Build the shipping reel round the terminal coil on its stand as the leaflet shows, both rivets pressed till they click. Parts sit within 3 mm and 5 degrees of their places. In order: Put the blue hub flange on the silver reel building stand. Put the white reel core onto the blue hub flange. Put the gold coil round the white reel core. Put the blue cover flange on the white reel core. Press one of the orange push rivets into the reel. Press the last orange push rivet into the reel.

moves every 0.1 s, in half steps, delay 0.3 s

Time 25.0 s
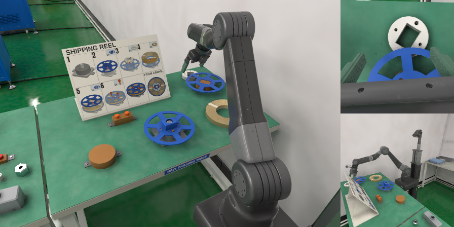C538 R536645536476591534583501556110e551557426

R501510504
hold
hold
R500498497
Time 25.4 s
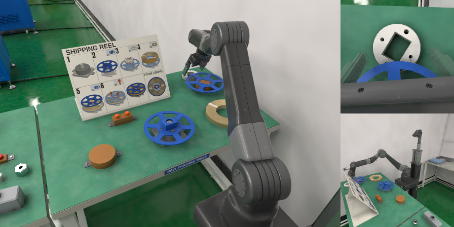C538 R538653542475590535583501556110e551566434

hold
hold
R499496496
hold
R497496497
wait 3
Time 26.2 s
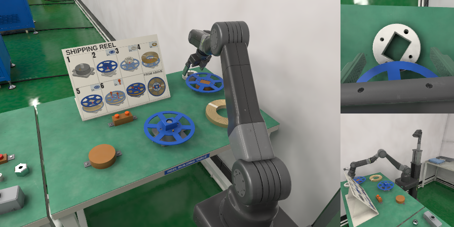C538 R538653542475590536583501556110e551566434

R494510505
R487522513502498499500
R487528513
R492524509
R494520505
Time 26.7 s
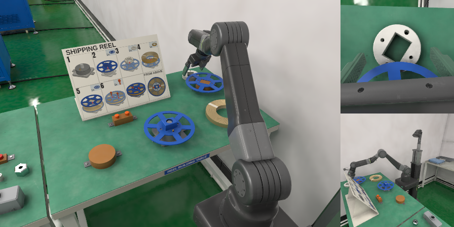C538 R537654543475590536583500556110e551567435

R495516504
hold
R499500498
R500498497501500502460
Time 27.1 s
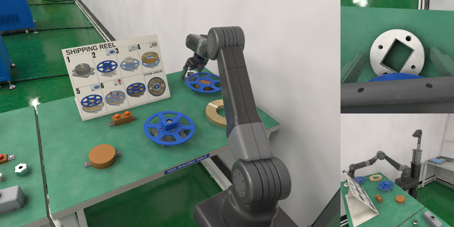C538 R535660545476590536582500557110e549571438

R499500498500500500460
R500498497500500500460
R497498497500500500460
R500496497500500500490
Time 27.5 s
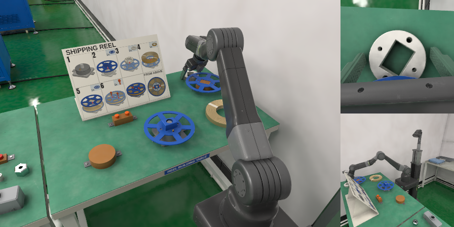C538 R535661546475590536582500557110e549572438

R499498498500500500490
R500498497500500500490
hold
hold
hold
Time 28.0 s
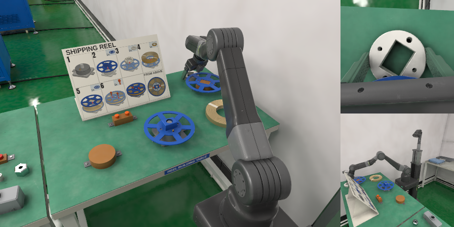C538 R535661546475590536582500557091e549572439

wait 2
R497500500
R493500501
R485500507498500501500
R477500514
R474500516
R474498516
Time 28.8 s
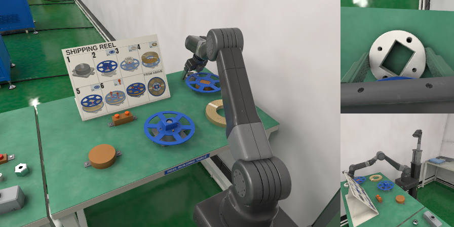C538 R534661546475590536582500557091e549572439

R485490510
R495472504
R502438499
R502414493502502499500
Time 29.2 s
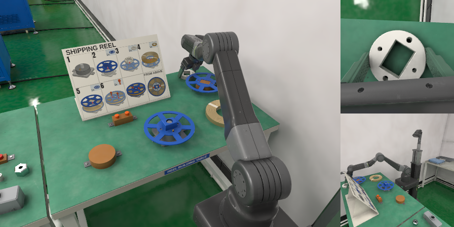C538 R529661550475590535582501557091e546577441

R502412467500508500500
R500428438500514500500
R501452413500520500500
R500476401499524498500
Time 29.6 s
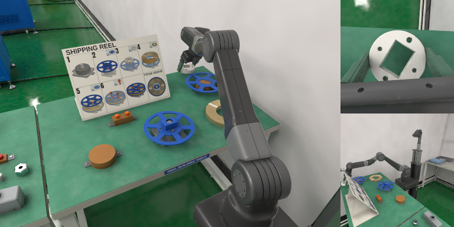C538 R529650550475590536583500556091e547573439

R503490394499526498500
R501496392499524498500
R503498394500524500500
R501498395500526500500
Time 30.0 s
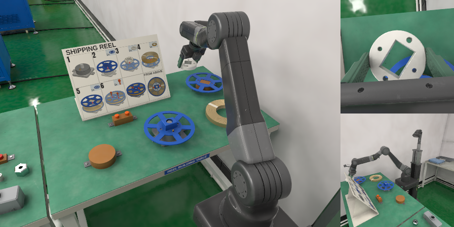C538 R529639533481590539590501544091e547554423

R497496393499526498500
R490498394499526498500
R483498395498526501500
R478498396498526501500
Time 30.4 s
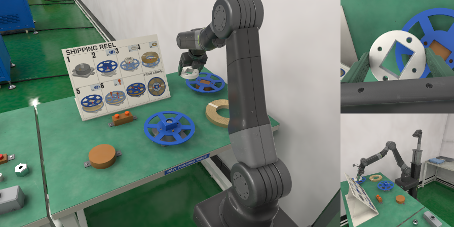C538 R530639510489590542597500525091e547540405

R472498398500526500500
R468498399500526500500
R466498400500526500500
R466498400498526501500
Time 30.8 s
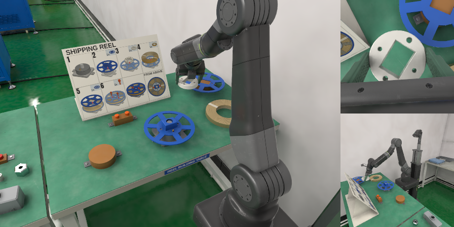C538 R526639487497590543600500506091e546532389

R465500399498526501500
R465498399498526501500
R466498400498526501500
R466500400497526500500
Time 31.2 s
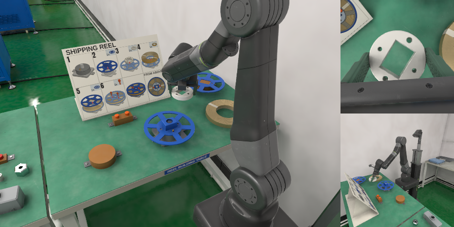C538 R519638465506590543599500486091e546528376

R467502405497524500500
R471506412498522501500
R479516437498516501500
R489524465497510500500
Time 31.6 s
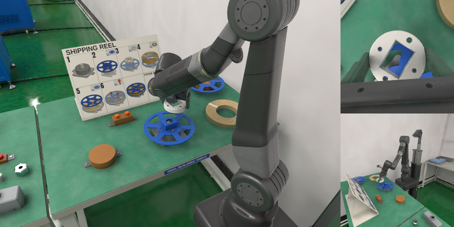C538 R511638443514590541594500467091e547526365

R496518485
hold
hold
hold
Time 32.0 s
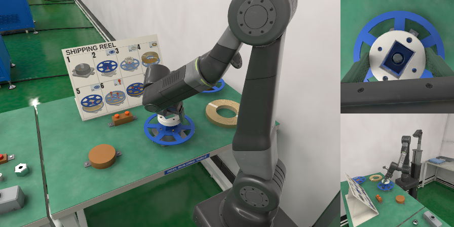C538 R506642429519590538590500456091e544526362

hold
hold
R501500502
hold
R501500502
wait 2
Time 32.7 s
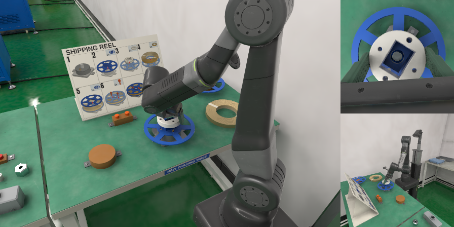C538 R506642428519591538589500455091e544526362

R502498499503500500500
R501500502
R501502502503500500500
R501506502
R503508500
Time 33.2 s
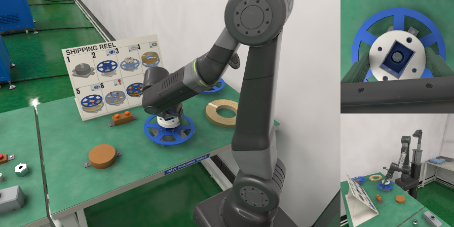C538 R506642429519590539589500455091e544526362

R503510500
R502510499
R500510500
R500510500
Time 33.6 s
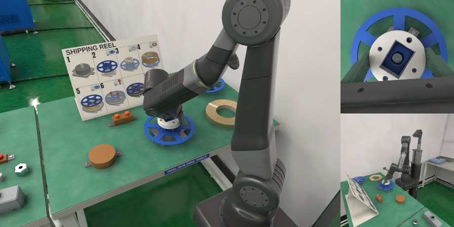C538 R507644429519590539589500455091e543526363

R502510499
R502510499
R502512499
R500512500
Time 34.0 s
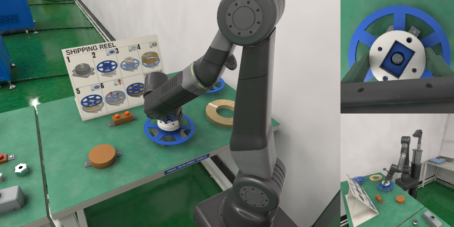C538 R506647429519590539589500455091e541527364

R501510502
R503508500
R502506499
hold
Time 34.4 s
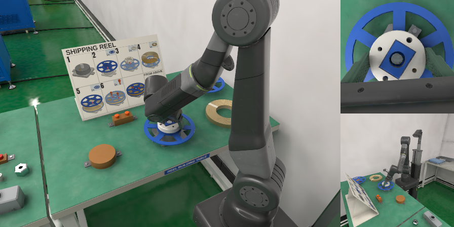C538 R506649429519590539589500455091e539527365

hold
R502502499500500500518
R500500497
R500484497
R506462501498500501515
R519446510496496501500
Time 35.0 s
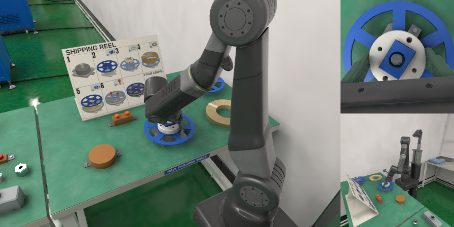C538 R506650429520590539589500455091e538528366

R536444525491492502486
R557464541488486505500
R576488551484480506490
R583500556481478505500
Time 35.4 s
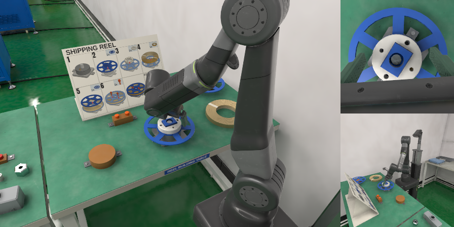C538 R508643430519591538590500456109e544526363

R584502557483480504485
R584504557483480504500
R583510556483480504500
R582526554484482503500
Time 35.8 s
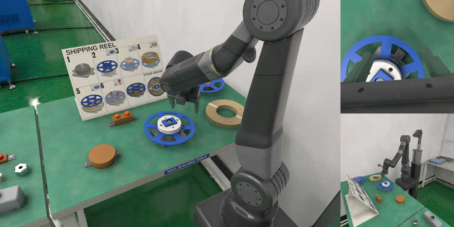C538 R523639440510595528595499469084e553524363

R575540549488486502500
R562552540493492501500
R546554530497496500500
R528542518499498498500
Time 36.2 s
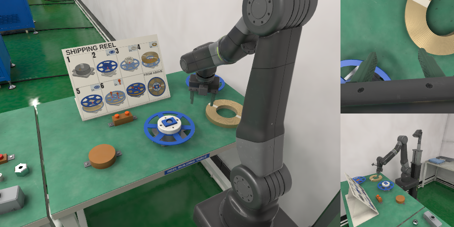C538 R541642452503599517599500484069e555526373

R515526508
R507510502
hold
hold
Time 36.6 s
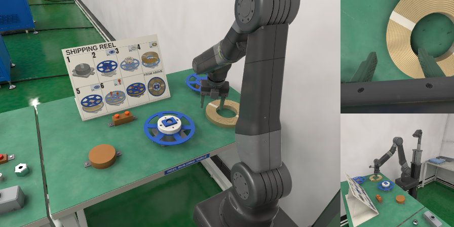C538 R552652460501599513599500488069e554530386

hold
hold
hold
hold
hold
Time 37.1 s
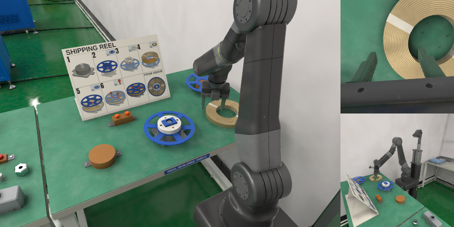C538 R552654460502599513599500488069e554530387

R499512508
R500522518501500502500
R500526516
R499522506
R500512500
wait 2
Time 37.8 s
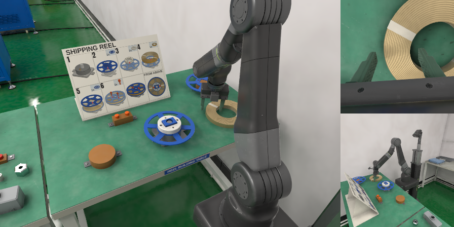C538 R552658463501599513599500488069e553532392

R500498500502500499460
R500500500500500500460
R499500498500500500460
R500498497500500500460
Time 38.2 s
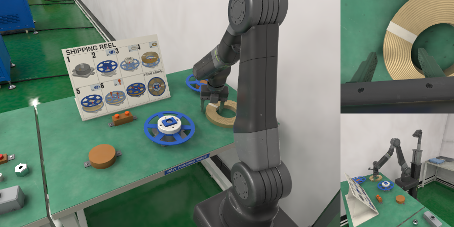C538 R552660463501599514599500488069e553533393

R500498497500500500460
R500498500501500502490
R500498500501500502490
R499498498500498500490
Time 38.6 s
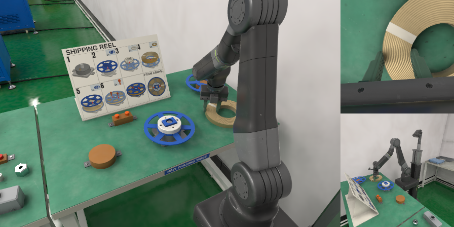C538 R552660463502599514599500488044e553533393

hold
hold
R502498499
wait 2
R500490497500500500500
R501476494498500501500
R502444496
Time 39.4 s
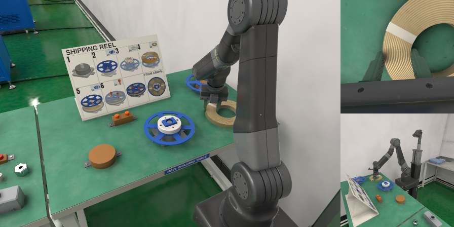C538 R552660463502599513599500489044e553533393

R498412494500498497500
R481406480500488497500
R459420464500476497500
R445448450500466497500
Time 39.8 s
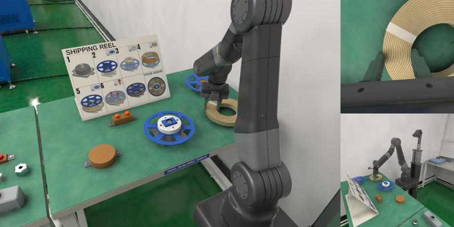C538 R552655463500599512599502488044e554531389

R439472442502462499500
R437488440500462500500
R439494442499462498500
R439496442500462497500
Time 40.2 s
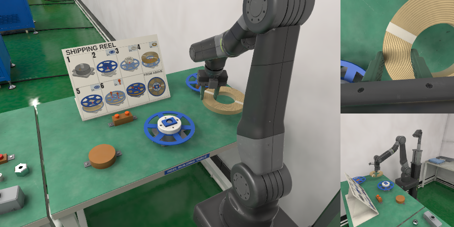C538 R544638456499599513600501505044e556526374

R437496440502462499500
R437496440502462499500
R437496440500462497500
R437496440499462498500
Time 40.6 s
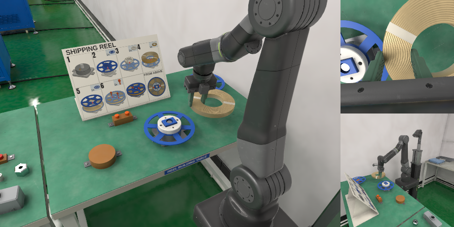C538 R531637443495599512594501533044e557524365

R437496443500460500500
R437496443502460499500
R439498442502462499500
R440502443502464499500
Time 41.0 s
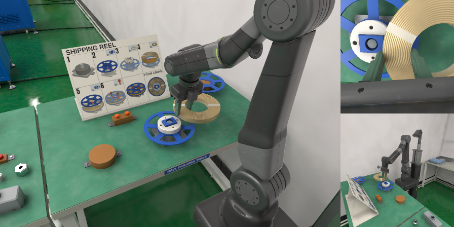C538 R517637430492599510581501559044e557524359

R444508448501468502500
R461518462501476502500
R481526480502486499500
R492518494
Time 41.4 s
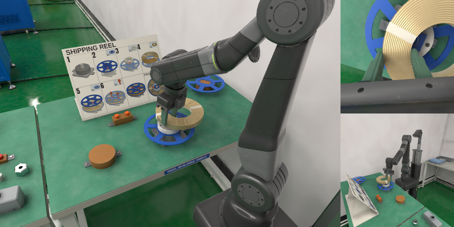C538 R503637418489599507560501580044e556523357

hold
hold
hold
hold
